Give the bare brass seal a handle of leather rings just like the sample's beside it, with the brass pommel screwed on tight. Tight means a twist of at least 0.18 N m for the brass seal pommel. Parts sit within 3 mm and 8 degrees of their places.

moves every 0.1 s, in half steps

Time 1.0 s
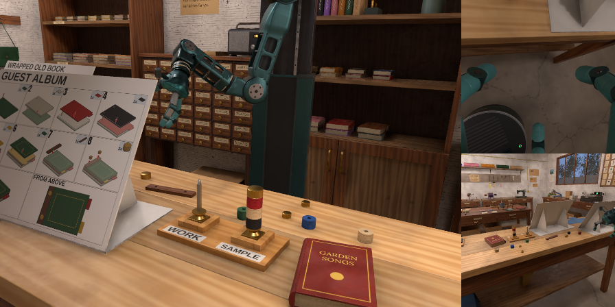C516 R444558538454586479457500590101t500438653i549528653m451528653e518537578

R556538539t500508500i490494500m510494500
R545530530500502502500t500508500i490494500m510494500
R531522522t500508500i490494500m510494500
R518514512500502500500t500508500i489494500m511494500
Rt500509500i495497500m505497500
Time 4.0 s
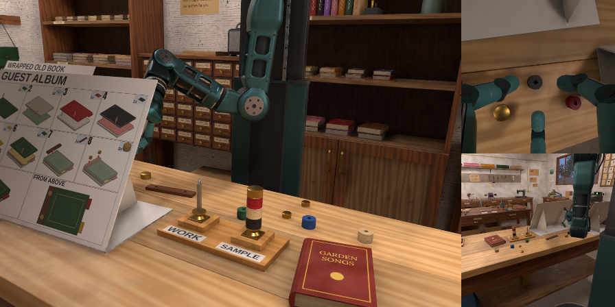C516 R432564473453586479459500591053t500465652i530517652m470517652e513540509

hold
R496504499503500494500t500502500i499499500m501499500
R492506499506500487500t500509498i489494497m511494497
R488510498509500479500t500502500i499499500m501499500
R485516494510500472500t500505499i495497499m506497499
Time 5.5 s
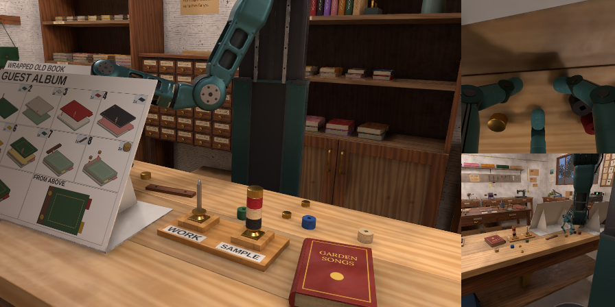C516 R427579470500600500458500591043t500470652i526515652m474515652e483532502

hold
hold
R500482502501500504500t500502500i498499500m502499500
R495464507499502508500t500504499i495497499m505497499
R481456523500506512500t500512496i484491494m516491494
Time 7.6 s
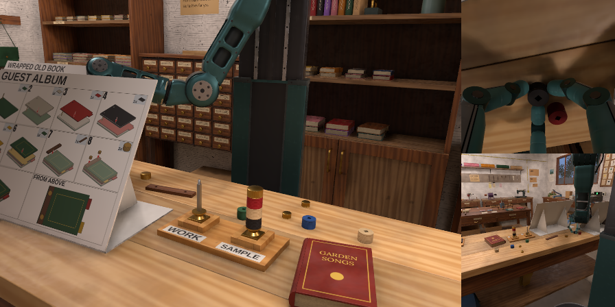C516 R418579481497600504469495595026t500479652i518511652m481511652e478530504

Rt500504500i496498500m504498500
Rt500500499i499499499m501499499
Rt500504498i493496497m507496497
Rt500509496i488493493m512493493
Rt500511495i485492492m515491492
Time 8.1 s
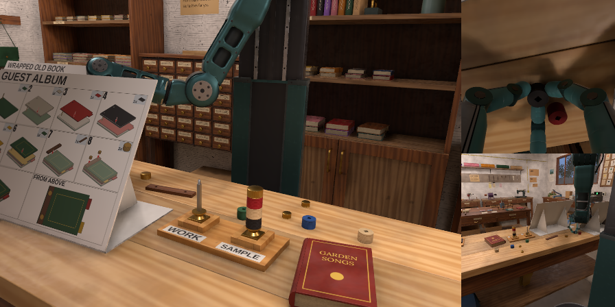C516 R418579481497600504469495595021t500481652i516509652m484509652e478530504

R500492500
R500486500m514492493
R500488500
R500496500i487492493
hold
hold
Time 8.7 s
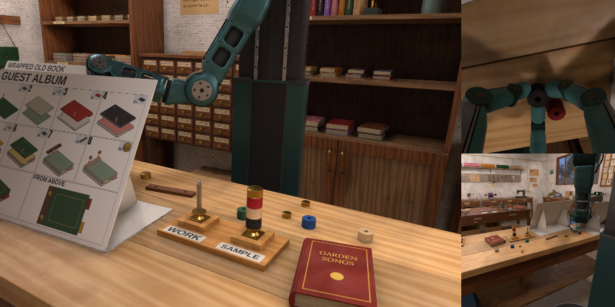C516 R418577481497600504469495595021t500481651i516509652m484509652e478530504

hold
R500492500e502494500
R500480500e502480500
R500466500e502466500
R500456500e500460500
R500448500e500458500
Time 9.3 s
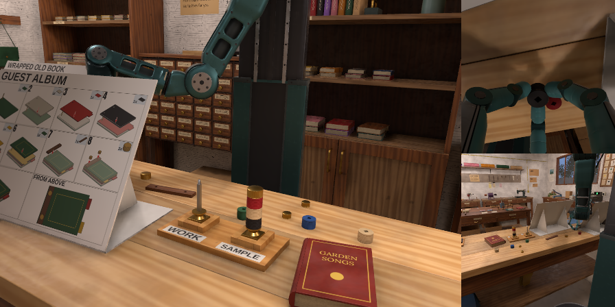C516 R418570481497600504469495595021t500481651i516509652m484509652e478524504

R500450500e500458500
R500456500e500458500
R500462500e502460500
R500460500e502460500
R500460500e502460500
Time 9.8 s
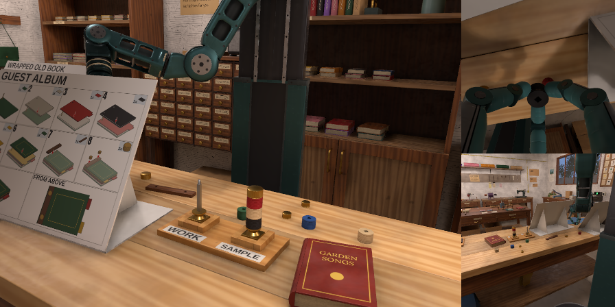C516 R418558481497600504469495595021t500481651i516509652m484509652e478512504

R500462500e502460500
R500460500e502460500
R500460500e502460500
R500460500e502460500
R502462500e502460500
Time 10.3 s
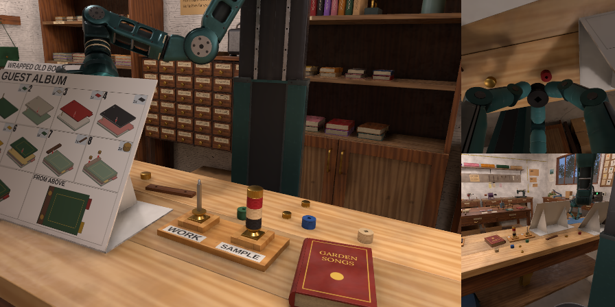C516 R417547481497600504469495595021t500481651i516509652m484509652e478501504

R502470500e504460499
R500484500e504474499
hold
hold
hold
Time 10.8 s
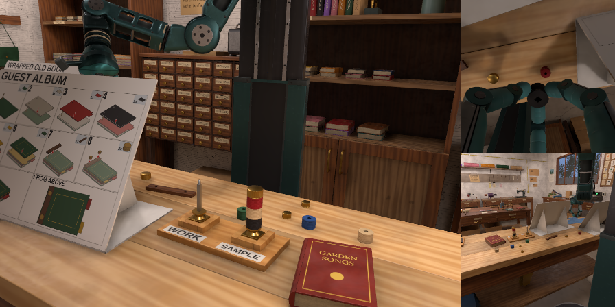C516 R418543481497600504469495595021t500481651i516509652m484509652e478496504

hold
R513496488497502506500i487492493m513491493
R529494474493506511500i487492493m513491493
R549494457488508516500i488492493m513491493
R563490443485508520500i488492493m513491493
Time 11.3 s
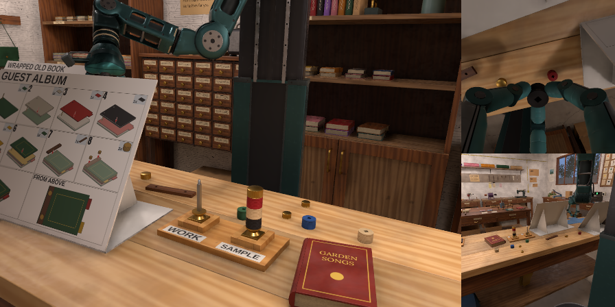C516 R423542476490599499472498596021t500481651i516509652m484509652e487500504

R572488436482510519500i488492494m513491493
R576486433482510517500i488492494m513491493
R575486431482508515500i488492494m513491493
R575484431483508510500i488491493m513491493
R573482431485506506500i488491493m513491493
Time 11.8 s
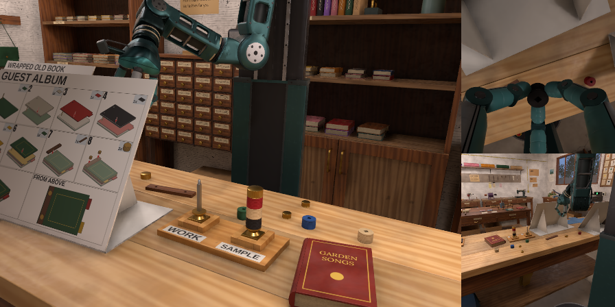C516 R443538457475596486480509598020t500481651i516509652m484509652e511506507

R573482431486504502500i488491493m513491493
R575482431486504498500i488491494m513491493
R575480431487504496500i488491494m513491493
R573480431491502493500i488491494m513491493
R571482430494502489500i488491493m513491493
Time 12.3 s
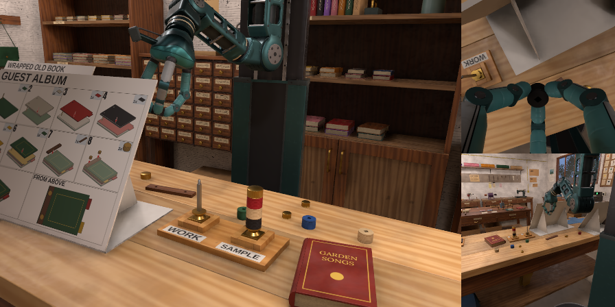C516 R461533440475594477484519597020t500481651i516509652m484509652e519506511

R567490426498506486500i488491493m513491493
R564500423502510484500i488491493m513490493
R560516419508514483500i488491493m513490493
R552526420512518482500i488491493m513490493
R540536426518520481500i488491493m513490493
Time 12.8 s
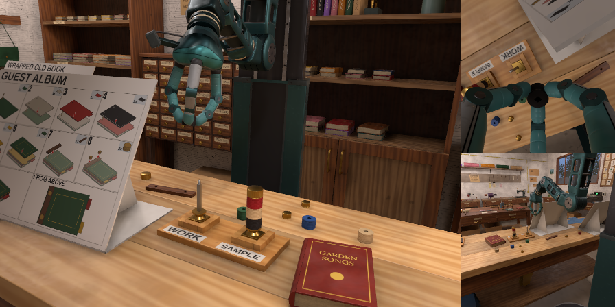C516 R481535418487598484498516599020t500481651i516509652m484509652e514505500

R529542435520520483500i488491493m513490493
R519542445520518485500i488491493m513490493
R510538456519516489500i488491493m513490493
R506530471515514492500i488491493m513490493
R503520481509510495500i488491493m513490493
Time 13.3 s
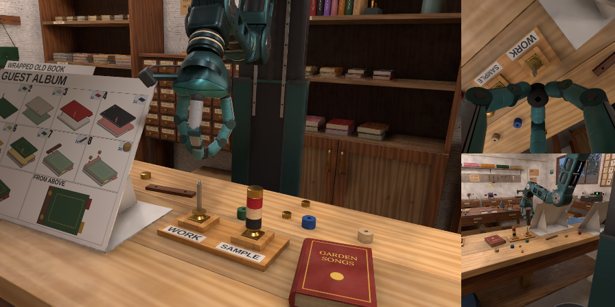C516 R486546404498600503515497599020t500481651i516509652m484509652e509501482

R501510492i488491493m513490493
Ri488491493m513490493
Ri488491493m513490493
Ri488491493m513490493
R500502500i488491493m512490493
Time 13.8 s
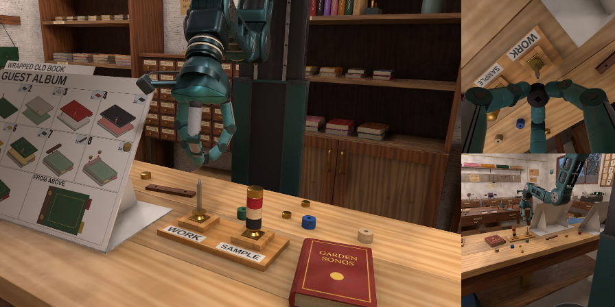C516 R486547403499600505517495598020t500481651i516509652m484509652e509500480

R496518501i488491493m512490493
R494534503i488491493m512490492
R495538505i488491493m512490492
R498532502i488491493m512490493
R500524500i488491493m512490493
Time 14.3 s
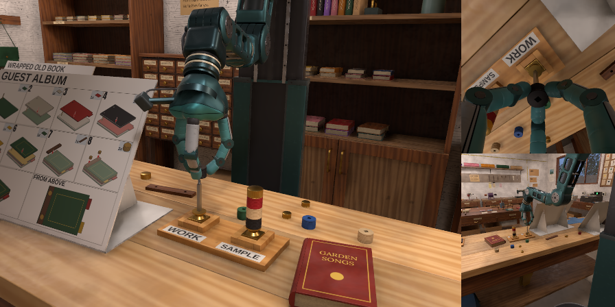C516 R485554404500600505517495598020t500481651i516509652m484509652e509500481

R500522500i488491493m512490493
R500528500i488491493m512490493
R500536500i488491493m512490493
R500546500i488491493m512490493
R500550500i488491493m512490493
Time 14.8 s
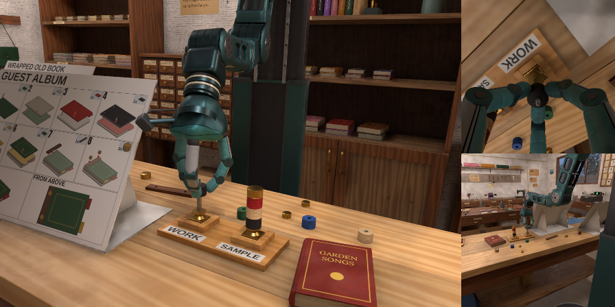C516 R485563404499600505517495598020t500481651i516509652m484509652e509500481

R500540500i488491493m512490493
R500526500i488491493m512490493
R500512500i488490493m512489493
Ri488490493m512489493
Ri488490493m512489493
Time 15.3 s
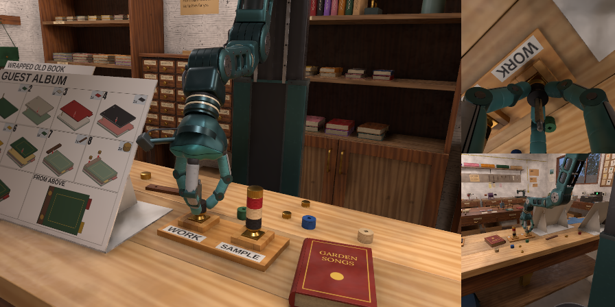C516 R485570404499600505517495598020t500481651i516509652m484509652e509500480

Ri488490493m512489493
Rt500508497i491493495m509492495
Rt500503499i497497498m503497498
Rt500499500i501500500m499500500
Rt500499500
Rt500498500i501501500m499501500
Rt500498500i502501500m498501500
Rt500494500i506504500m495503500
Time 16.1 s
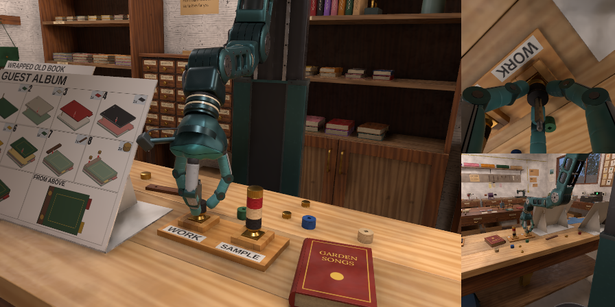C516 R485570404499600505517495598027t500478652i518511652m481511652e509500480

Rt500488500i511506500m490506500
Rt500488500i511506500m489506500
hold
hold
Ri502501500
R500498500
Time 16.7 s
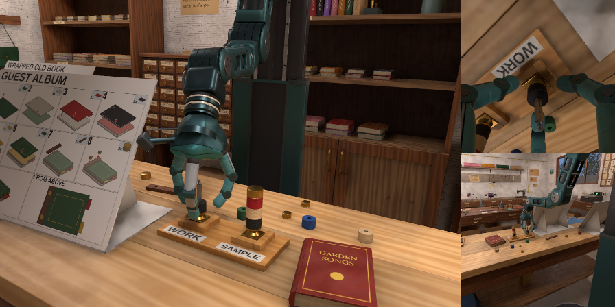C516 R485570404499600505517495598053t500465652i530517652m470517652e509500480

R500482500
R500460500
R500436500
R502422502498498500500
R513430504492492501500
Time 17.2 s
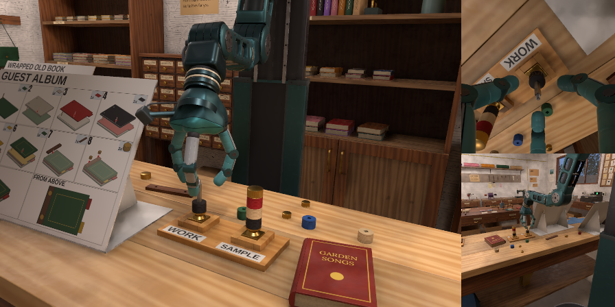C516 R485557404499600504516497599054t500465652i530518652m470518652e509501482

R521446507484484504500
R528468510480478505500
R532486512478474505500
R536496511477474507500
R542500508477474507500
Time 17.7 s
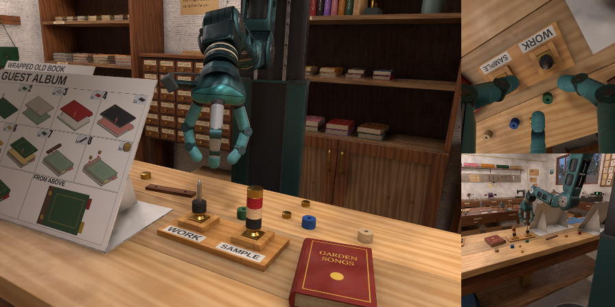C516 R493549406495599485496515599054t500465652i530518652m470518652e514504495

R549504507476474505500
R559508506478474503500
R574516506478472503500
R583520503478472501500
R591524502480472501500
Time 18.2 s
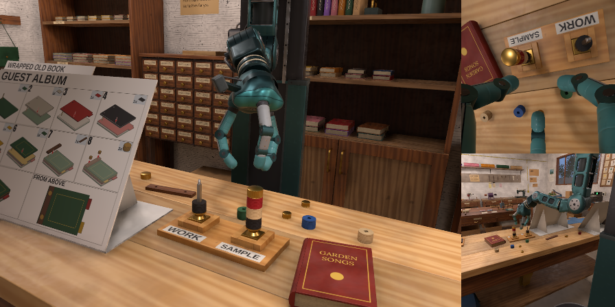C516 R511551407498593463471535589054t500465652i530518652m470518652e518506509

R597526501482472498500
R599528498484474498500
R598528495484474498500
R598528491486474498500
R597528487490474497500
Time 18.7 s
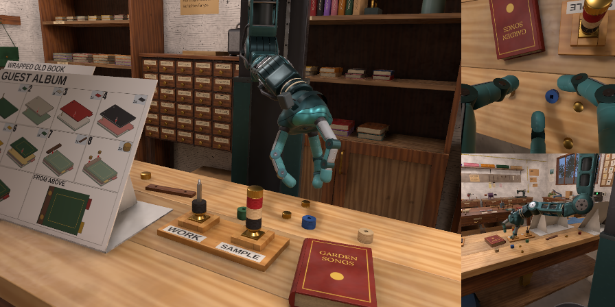C516 R535558406508587451452546575054t500465652i530518652m470518652e518506512

R591526483492476499500
R582522483494478499500
R563516487496484499500
R541510490498488498500
R520504495
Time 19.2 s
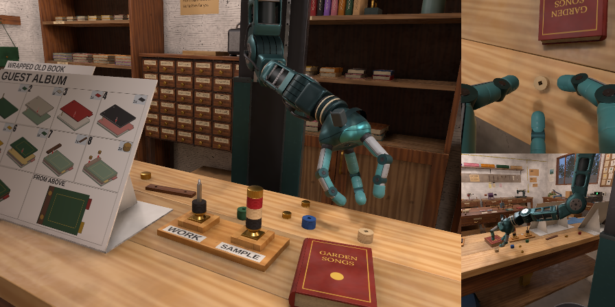C516 R557564402518584448439551561054t500465652i530518652m470518652e520506504

hold
hold
R500500500
Rt500502500i498499500m502499500
R503502495506500503500t500504500i496498500m504498500
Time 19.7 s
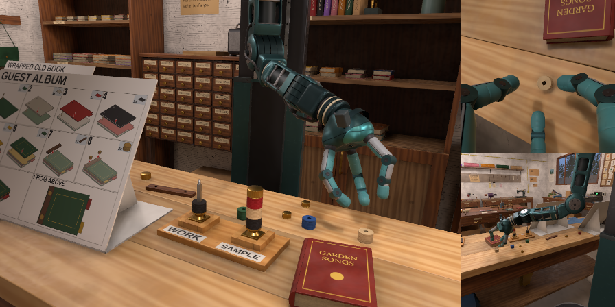C516 R558564402518584449439550561052t500466652i530517652m470517652e520506504

R503506494515500504500
R503510490523500507500t500499500i499499500m501500500
R502516486530500510500t500503499i495497498m505497498
R503516481534502511500t500501500i499499500m501499500
R504520483536502513500t500502500i497498499m503498499
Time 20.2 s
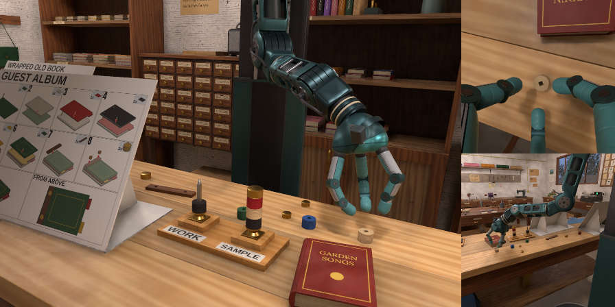C516 R558568399511595472436528571042t500469652i525515652m475514651e523504492

R504522485536502513500t500506499i492495498m508496498
R502524488534502511500t500500501i501501501m499501501
R503526490530502510500t500502500i498499500m502499500
R503530494523502507500t500497501i505503502m495503502
R502532498515502504500
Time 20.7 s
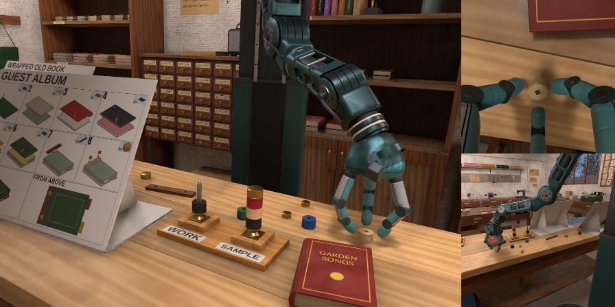C516 R559575397501600497436503576038t500471652i523513652m477513651e529497473

R500528500506502503500
R500516500502500502500
hold
hold
Rt500502500i497498500m502499500
Rt500504500i495497500m504498500
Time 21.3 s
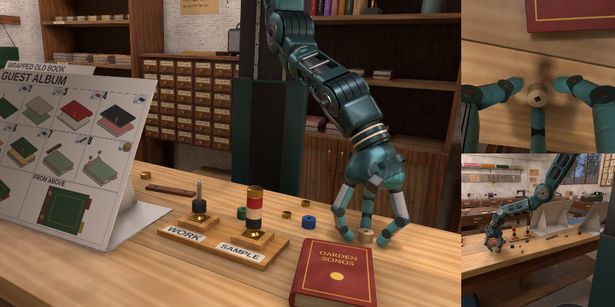C516 R559579398500600500436500577043t500470652i526515653m474515652e531494469

Rt500504500
Rt500504500i495497500m504498500
Rt500504500i495497500m504498500
Rt500504500i495497500m504498500
Rt500504500i495497500m504497500
